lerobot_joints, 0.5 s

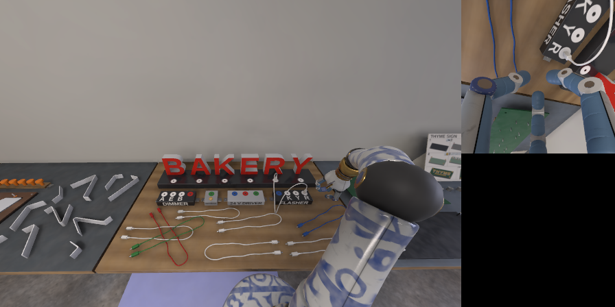R joints 43 25 6 93 7 48 -41, 501 -303 158, 26 -3 -96, 96 -2 26, 25, tips 0 -20 146, 18 10 146, -18 10 146. Torso joints 523. Base. Camera 28 150 716, 82 -2 -58, -2 -100 0
{"j1.pos": 43.1, "j2.pos": 25.4, "j3.pos": 6.3, "j4.pos": 93.5, "j5.pos": 7.1, "j6.pos": 48.4, "j7.pos": -40.7, "grip.pos": 18, "thumb_x.pos": 0.0, "thumb_y.pos": -20.1, "thumb_z.pos": 146.3, "index_x.pos": 18.2, "index_y.pos": 10.1, "index_z.pos": 146.5, "middle_x.pos": -18.1, "middle_y.pos": 10.4, "middle_z.pos": 146.0, "t1.pos": 522.6, "forward.pos": 0.0, "left.pos": 0.0, "turn_left.pos": 0.0}

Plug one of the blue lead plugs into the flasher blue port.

{"j1.pos": 31.3, "j2.pos": 39.0, "j3.pos": -5.1, "j4.pos": 71.8, "j5.pos": 2.6, "j6.pos": 81.6, "j7.pos": 0.2, "grip.pos": 17, "thumb_x.pos": 0.0, "thumb_y.pos": -19.6, "thumb_z.pos": 146.1, "index_x.pos": 19.0, "index_y.pos": 10.3, "index_z.pos": 146.3, "middle_x.pos": -17.9, "middle_y.pos": 10.4, "middle_z.pos": 146.0, "t1.pos": 522.6, "forward.pos": -0.1, "left.pos": 0.0, "turn_left.pos": 0.0}
